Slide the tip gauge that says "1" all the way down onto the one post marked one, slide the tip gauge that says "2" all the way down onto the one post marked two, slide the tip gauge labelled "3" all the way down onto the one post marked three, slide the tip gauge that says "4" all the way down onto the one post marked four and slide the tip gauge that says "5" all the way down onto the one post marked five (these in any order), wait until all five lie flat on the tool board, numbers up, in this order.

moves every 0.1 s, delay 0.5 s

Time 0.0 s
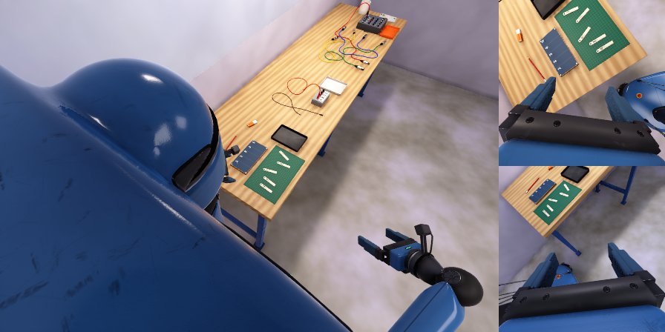C557 R599677299476571566596510525094e555652208 L482685369533588535518531407094e478652272 E551557

hold
B500500502
B502498508
B504497517
B506495526
B507494534
B509492541
B511491549
B512490555
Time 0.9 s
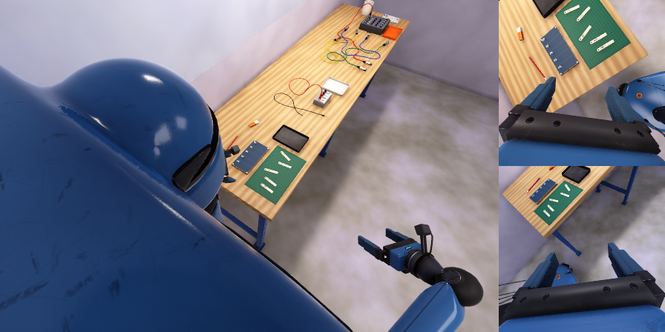C557 R599676299476571566596510525094e555652208 L482685369533588535518531407094e479652272 E551557

B513489561
B515488567
B516488572
B517487575
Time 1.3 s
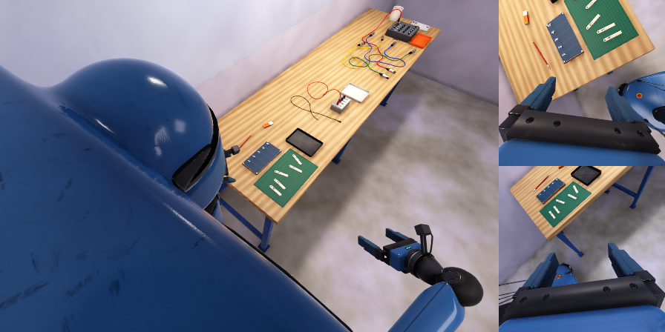C557 R599677299476571566596510525094e554652207 L482685369533588535518531407094e478652273 E551557

B517486578
B518486580
B518486582
B518486582
